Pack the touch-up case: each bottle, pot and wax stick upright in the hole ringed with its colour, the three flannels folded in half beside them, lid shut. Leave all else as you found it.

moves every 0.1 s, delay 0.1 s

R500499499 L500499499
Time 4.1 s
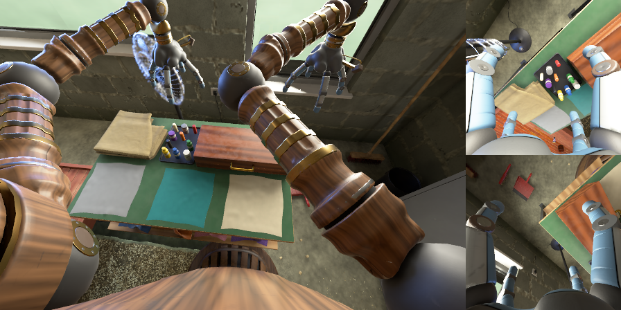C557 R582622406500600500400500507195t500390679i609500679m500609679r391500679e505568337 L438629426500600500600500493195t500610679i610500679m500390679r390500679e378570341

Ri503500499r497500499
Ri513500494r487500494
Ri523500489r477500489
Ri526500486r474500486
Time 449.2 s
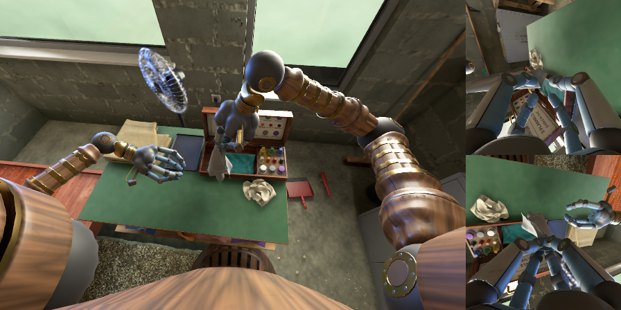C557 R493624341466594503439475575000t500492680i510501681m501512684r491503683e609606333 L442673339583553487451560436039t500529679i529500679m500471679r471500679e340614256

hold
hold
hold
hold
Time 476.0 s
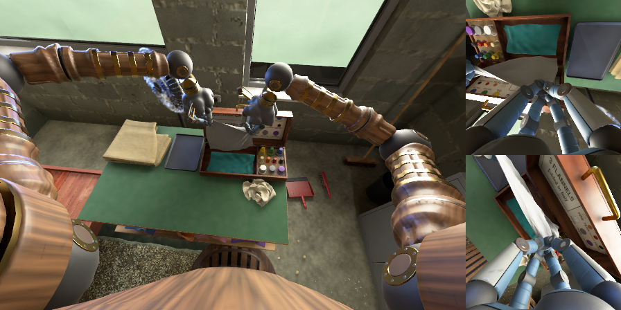C557 R520654380480597511597519512000t500492680i510501681m499511684r490502683e623608322 L472653392520598508426521436000t500511682i512504684m499493682r489501682e370558336

R499511499 L499512496
R499512497 L498513494501500500500
R499511497501499499500 L498512493502500501500e501503501
R499511495502498499500 L499512491
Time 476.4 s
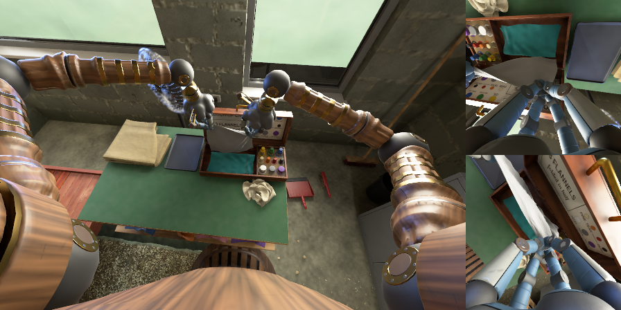C557 R520659380480597512598518513000t500492680i510501681m499511684r490502683e623610321 L472659391520598509426521437000t500511682i512504684m499493682r489501682e370562336

R499511494 L499511490
R498512494501499499500 L498511490
R498511494501498498500 L498510489500500501500
R499510492501498499500e501502498 L498510488
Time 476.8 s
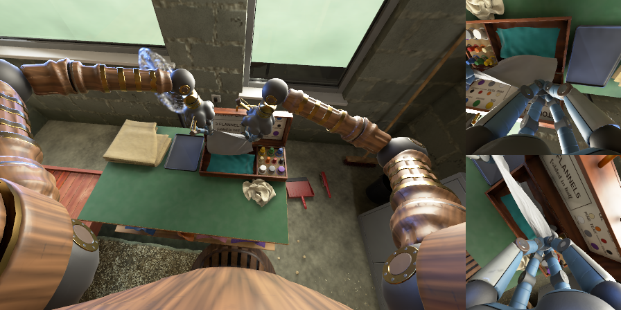C557 R520665378481597513597516516000t500492680i510501681m500511684r490502683e623613319 L472664387519598510426521437000t500511682i512504684m499493682r489501682e369563336

R499510491500498499500 L499510487
R499510491500498499500 L499509486
R499510490501497499500 L498509487500500501500e500503500
R499509489501497499500 L498509487e501501501
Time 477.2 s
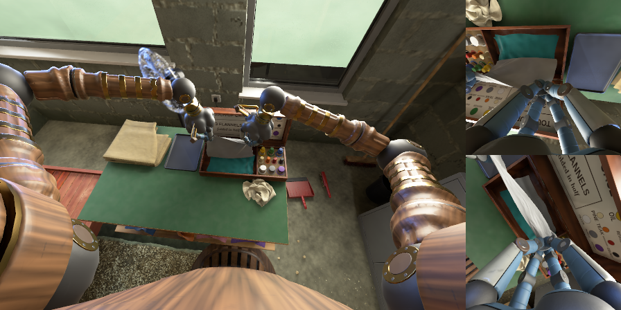C557 R520669375483598513597515519000t500492680i510501681m500512684r490502683e623615318 L472668382518598510425521437000t500511682i512504684m499493682r489501682e368566335

R499509489500498499500 L499509487
R499510490499498499500 L499509488499500501500
R499509491499497499500e500499498 L498510489
R499509492500496499500 L498510489
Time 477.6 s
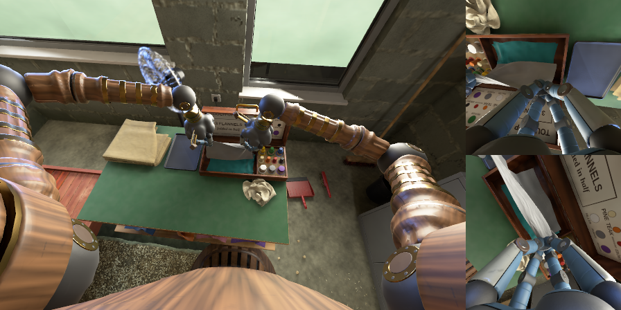C557 R520673370484598513596513523000t500492680i510500681m500512684r490502683e624616316 L471672377517598510425519437000t500511682i512504684m499493682r489501682e368566335

R499509492500496499500 L499510489499500500500
R499509491499496499500 L499510489
R499509491499497499500 L499509489499500501500
R499509492499497499500 L498508490
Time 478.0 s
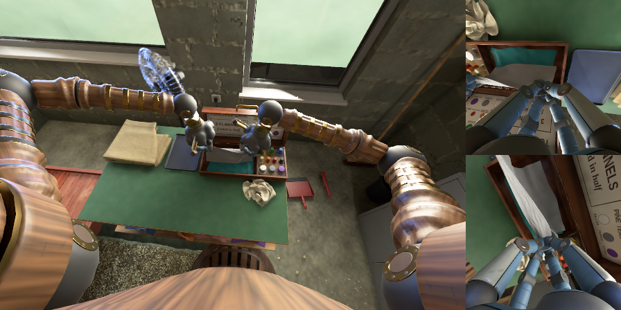C557 R519678367484598511595512529000t500492680i510500681m500511684r490502683e624618315 L471677373517598508425518436000t500511682i512504684m499493682r489501682e368570334

R499508493500497499500 L499508491499500501500
R499507493500496499500 L499508491
R499507493499496499500 L499509491498500501500
R499507494499497499500 L498508492
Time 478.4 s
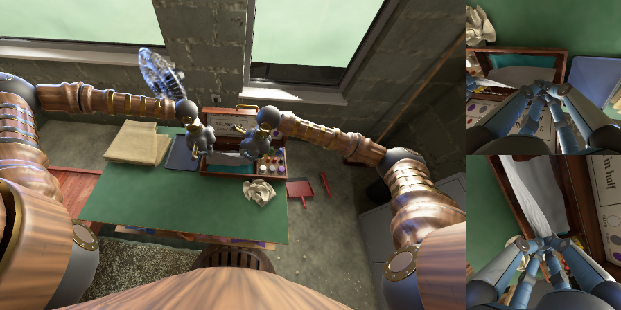C557 R519682364485598510594511534000t500492680i510500681m500511684r490503683e624619314 L471681369515599507425516436000t500511682i512504684m499493682r489501682e368572334

R499507494499497499500 L499507493
R499506494499497499500e499498502 L499506493499500500500
R499505495500497499500 L498506493499500501500
R499505496500497499500 L498506494
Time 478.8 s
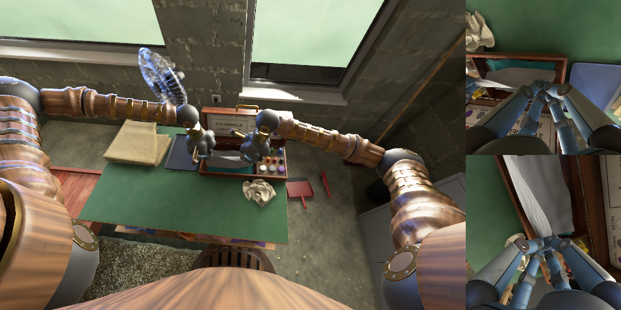C557 R519685362486599507592510538000t500492680i510500681m500511684r490503683e624619314 L470685366514599505425514436000t500511682i512504684m499493682r489501682e368575334

R499504496499497499500 L499505495499500500500
R499502497 L499502496
hold
hold
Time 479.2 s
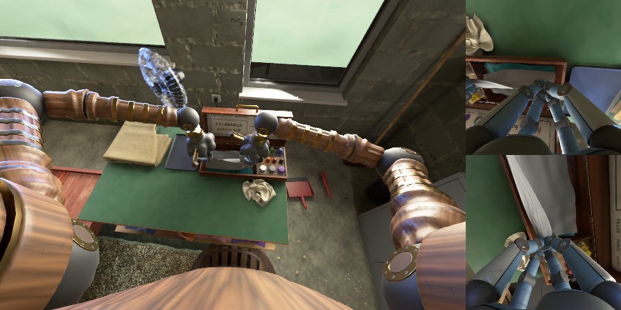C557 R519687360487599506591510541000t500492680i510500681m500511684r490503683e624619315 L470687364514599504425513435000t500511682i512504684m499493682r489501682e368576334

hold
hold
R499502499500502500500 L500502499e504500503
R499504499500503500500 L500505500500500501500e505502504
R500505500499504500500 L500507500e506504504
